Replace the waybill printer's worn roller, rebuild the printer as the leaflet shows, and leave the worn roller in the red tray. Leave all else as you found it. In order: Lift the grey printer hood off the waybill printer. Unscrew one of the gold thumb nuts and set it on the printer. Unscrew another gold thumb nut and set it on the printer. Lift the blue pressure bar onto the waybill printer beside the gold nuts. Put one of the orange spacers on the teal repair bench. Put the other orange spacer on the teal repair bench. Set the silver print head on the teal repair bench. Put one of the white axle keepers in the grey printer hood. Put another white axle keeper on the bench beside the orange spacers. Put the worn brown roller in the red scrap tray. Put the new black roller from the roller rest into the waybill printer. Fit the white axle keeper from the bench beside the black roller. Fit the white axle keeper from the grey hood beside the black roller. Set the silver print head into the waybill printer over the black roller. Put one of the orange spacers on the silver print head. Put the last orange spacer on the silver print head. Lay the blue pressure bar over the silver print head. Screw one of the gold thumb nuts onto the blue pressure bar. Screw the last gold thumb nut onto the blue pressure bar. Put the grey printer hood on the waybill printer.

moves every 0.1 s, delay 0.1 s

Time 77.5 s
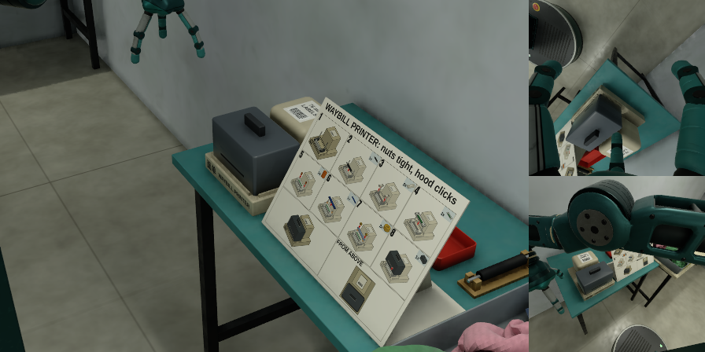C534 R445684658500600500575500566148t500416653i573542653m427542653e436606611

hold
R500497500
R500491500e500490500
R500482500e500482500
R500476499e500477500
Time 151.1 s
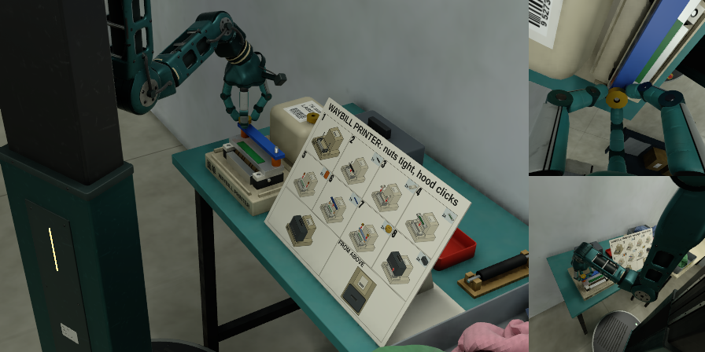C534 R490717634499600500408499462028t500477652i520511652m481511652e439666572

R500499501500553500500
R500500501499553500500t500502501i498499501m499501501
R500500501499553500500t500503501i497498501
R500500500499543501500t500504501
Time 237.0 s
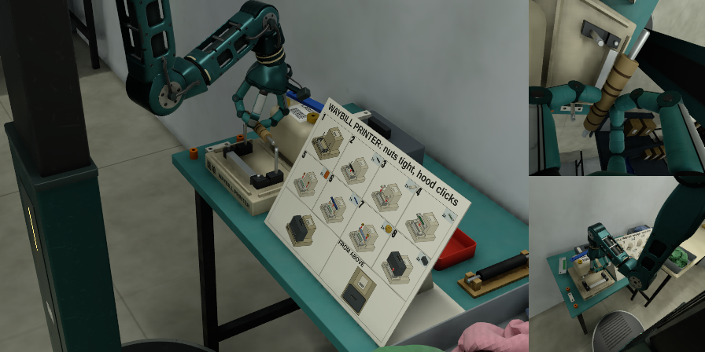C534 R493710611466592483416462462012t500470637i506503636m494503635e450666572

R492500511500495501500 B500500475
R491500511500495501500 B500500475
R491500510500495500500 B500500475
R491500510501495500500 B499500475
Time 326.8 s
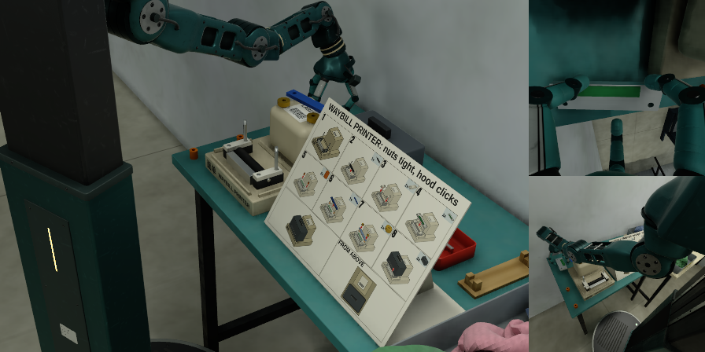C534 R539737677481598490402482505082t500451652i543525652m457525652e490671634

R497511499t500508500i493496500m507496500
R498509499t500512500i490494500m510494500
R499506499t500501500i499499500m501499500
Rt500506499i493496499m507496499
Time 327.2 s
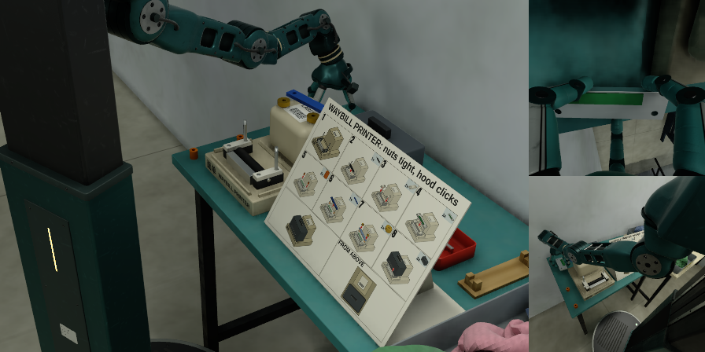C534 R538742677481598490402482505069t500458653i537522652m463522653e489672634

R500500500500499500500t500512497i485491496m517490495
Rt500522494i474485491m527485490
hold
Rt500515495
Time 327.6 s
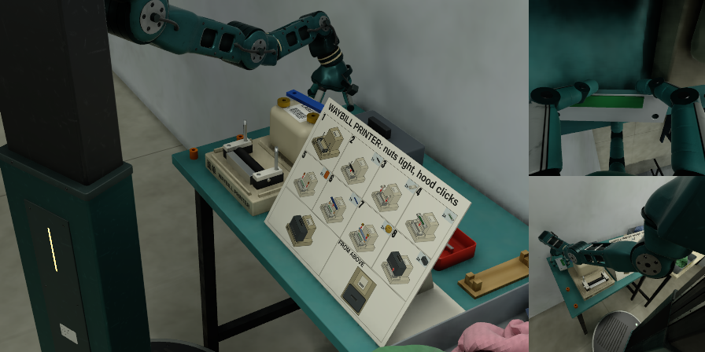C534 R538742677481598490402481505057t500465651i530517651m464521652e489673633

Rt500510496i485492494
Rt500506498i490494496m524486493
Rt500504498i492496497m522487493
Rt500503499i494496498m520488494
hold
Rt500505499i492495497m522487494
Rt500506498i491495496m523487493
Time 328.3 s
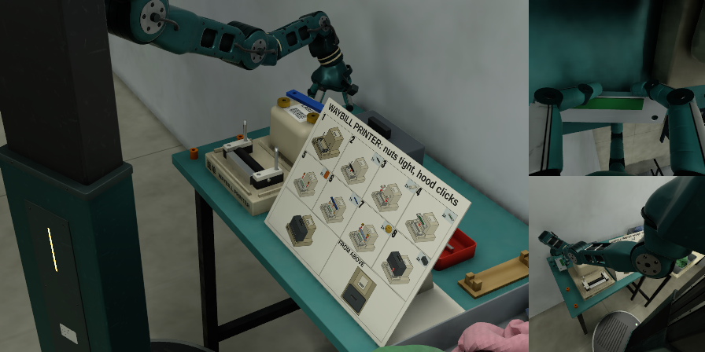C534 R538742677481598490402482505053t500469650i526515650m462522653e489673633

hold
Rt500505498i492495497m522487493
Rt500504499i493496498m521488494
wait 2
R501493500501501499500
R501489500501503498500t500504499i494496498m520489495
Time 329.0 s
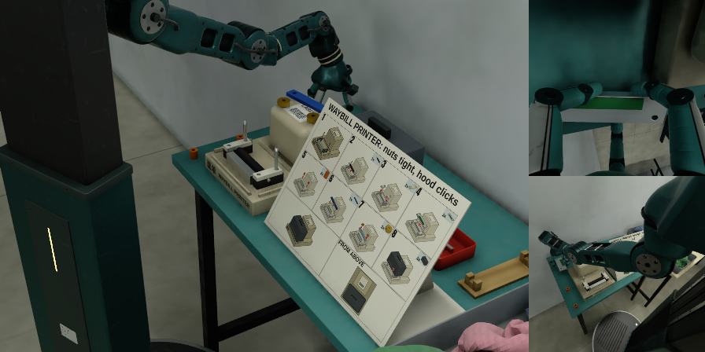C534 R538742677481598490402482505053t500469650i526515650m462522653e489673633

R504493499501507496500t500503499m519489495
R507498498501510494500i495497498
R508502497501513493500t500502499m518490495
R507504497501514493500i496497498
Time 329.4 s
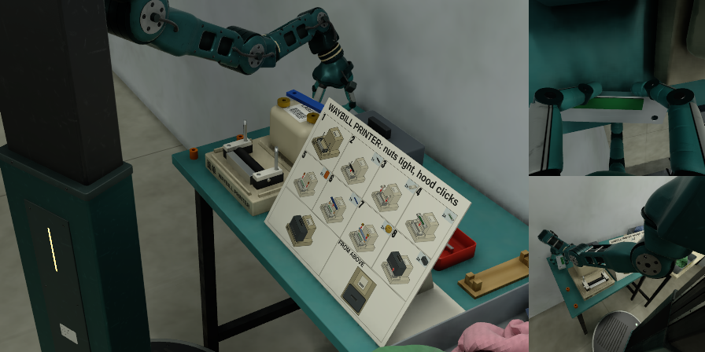C534 R540740676487599493402489516054t500469651i526515650m462522653e488675632

R506505496501513494500
R506504496501513494500t500504499i493496498m520488495
R506505495501513493500t500506498i491495497m523487493
R506506495501513494500t500507497i489494496m524486492
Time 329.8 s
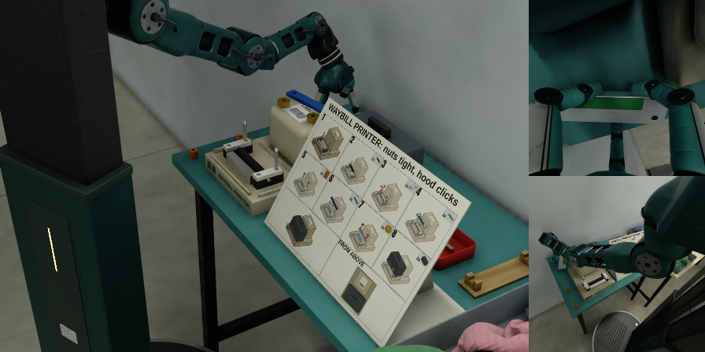C534 R543742675496600497407497536054t500469650i526515650m462522653e487675632

R504509496501509495500t500506498i491495497m523487493
R502509498501505496500t500505498i492495497m522487493
R500507499
R500503500t500504499m521488494
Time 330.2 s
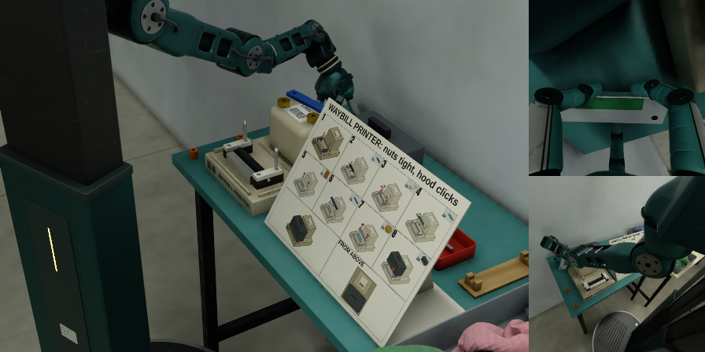C534 R545747673502600498412503547053t500469650i526515650m462522653e487676632

hold
R500502499m522488494
Rt500499500i498499499m516491496
Rt500490502i509505502m504497499
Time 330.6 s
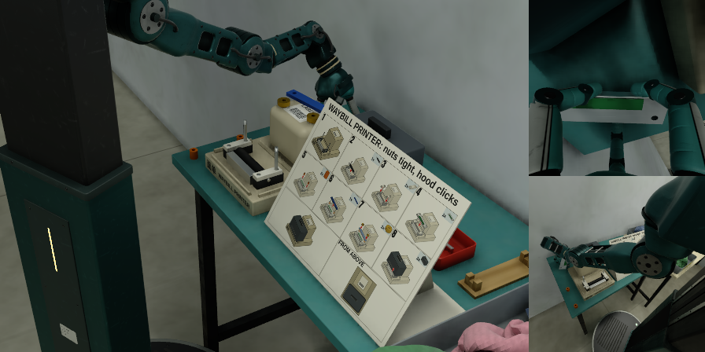C534 R545747673502600499412503547053t500469650i526515650m462522653e487676633

R500502500t500483502i516509503m496502500
Rt500484501i517510502m495503500
Rt500488500i512507500m494504500
R499502499t500496500i509505500m495503500
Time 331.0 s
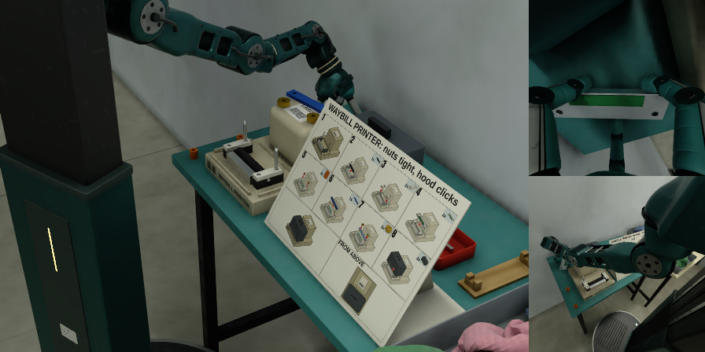C534 R545747673502600499412503547077t500452652i539523652m460523652e487675633

Ri506504500m495503500
Rt500501500
Rt500501500
Rm498501501
Ri501500501
Ri500500501
Ri499499501m499501501
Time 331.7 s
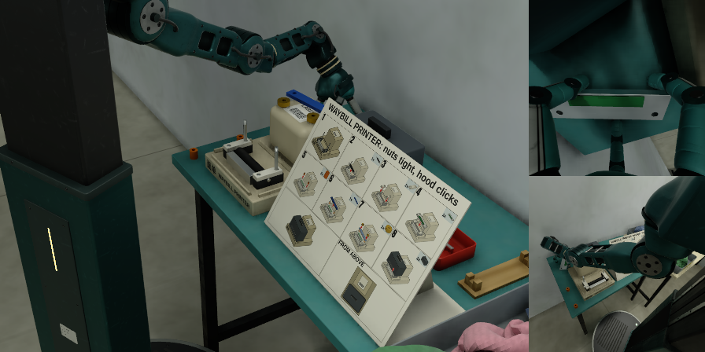C534 R545747673503600499412503547086t500450652i546527652m456525652e487675633

Ri498499500
Ri497498500
Rm500500501
Ri497498500m500500501
Rm500500499
Rm500500499
hold
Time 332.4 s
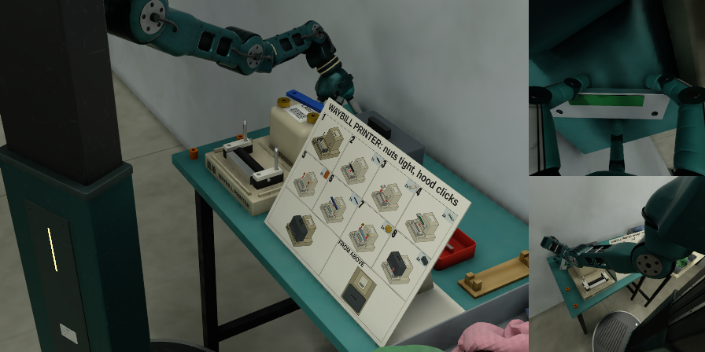C534 R545747673503600499412503547083t500450652i543525653m457525653e487675633

R499501499
R499496499500500500500
R500489500500499500500i501500500
R501482502500493500500m501500500
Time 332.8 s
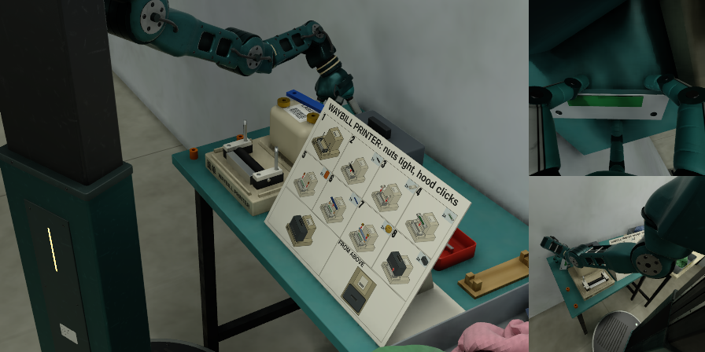C534 R545747673502600498412503547082t500450652i542524652m457525652e487676632

R502479503500485500500
R503484504500477501500
R504491506500472501500
R504496506500470501500
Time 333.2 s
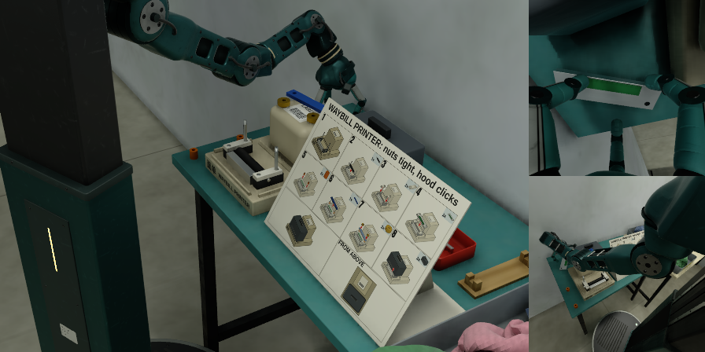C534 R546738675502600499404502527083t500450652i543525652m457525652e485681629

R504498506500470501500
R504499506501470500500
R504501506501470500500
R503504505500472501500
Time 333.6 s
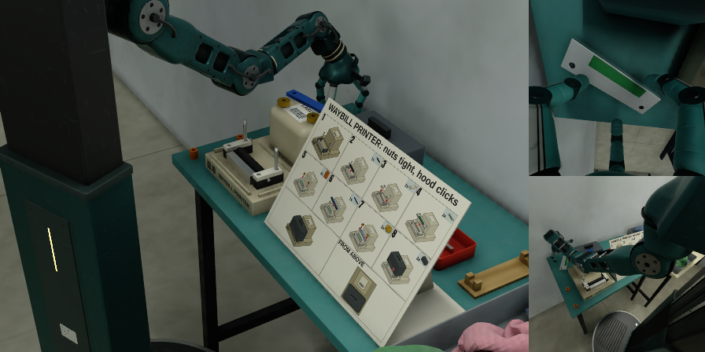C534 R547737677501600500402501482083t500450652i543525652m457525652e485685626

R503506505500476501500
R503509503500484500500
R501511501500492500500
R500507500
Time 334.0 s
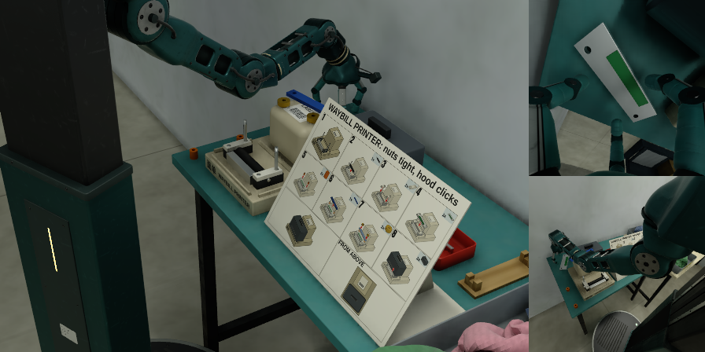C534 R549740679500600499414500449083t500450652i543525652m457525652e487685624

hold
hold
R500506500
R500511501t500503500i498499500m502499500
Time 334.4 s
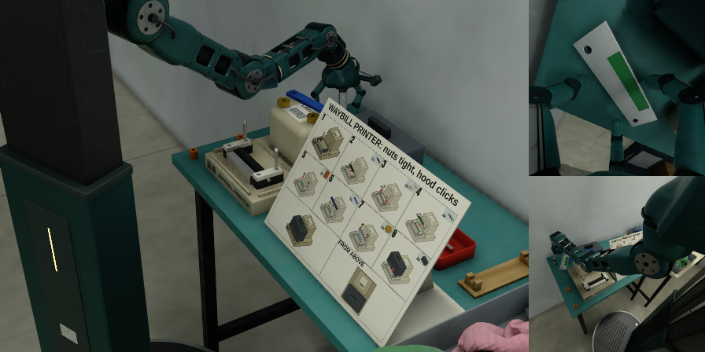C534 R549742679500600500415500447083t500450652i543525652m457525652e487685623

R500513501t500508500i493496500m507496500
R500511502t500512500i490494500m510494500
R500507501t500504500i497498500m503498500
Rt500505499i493496499m507496499
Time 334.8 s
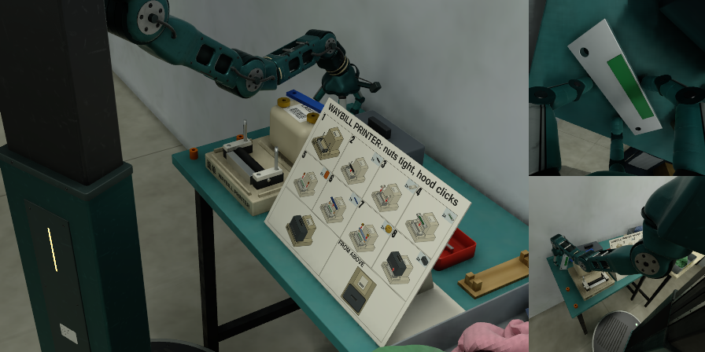C534 R549746680500600499415500447074t500455652i539523653m461523652e488684624

Rt500511497i484491495m515491496
Rt500519494i474485490m525486491
Rt500518494i473484490m523486491
hold
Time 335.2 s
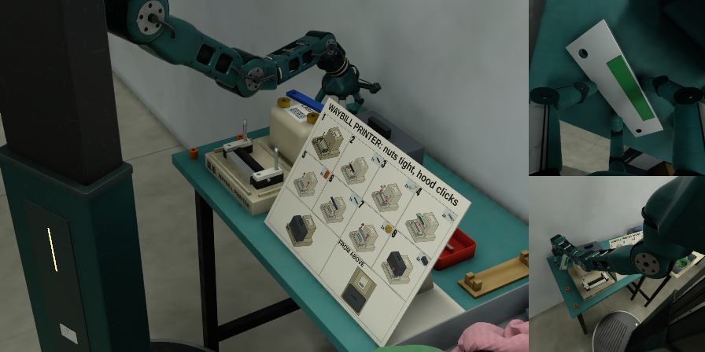C534 R549747680500600499415500447058t500465651i536521652m470517651e488684624

Rt500512496
Rm517490493
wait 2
R500498499
R500495499
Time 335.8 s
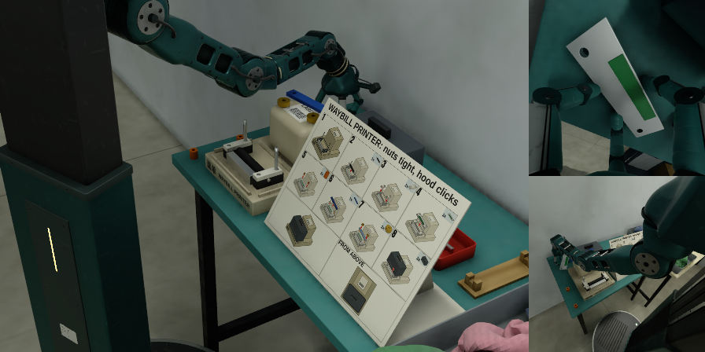C534 R549747680500600499415500447054t500468650i537521652m473516650e488684624

R500493500
R500492501t500510497i472484490
R500494501t500508497i473485490m514492494
R501495501t500507498i475485491m512493495
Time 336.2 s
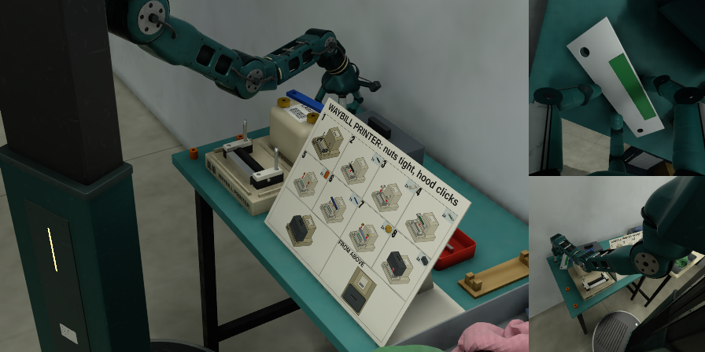C534 R549745680500600500415500447053t500469650i538522653m474515650e487685624

Rt500506498i476486492m511494496
R500499500
Rt500505498m510494496
hold
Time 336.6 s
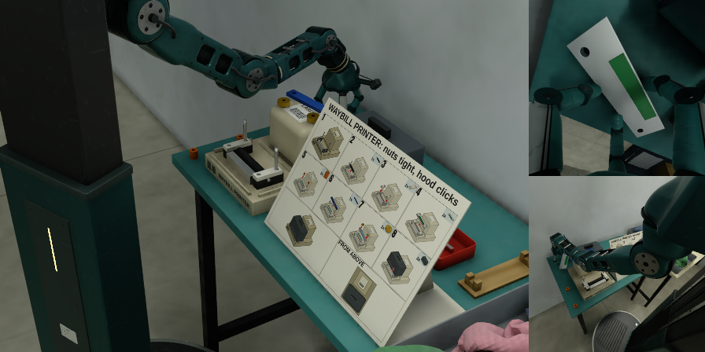C534 R549745680500600500415500447053t500469650i538522653m474515650e487684624

Ri477487492
R499500500t500506498i476486492
Rt500507498i475486492m512493495
Ri474485491
hold
Ri475486492
R500497499t500506498i476486492m511494496
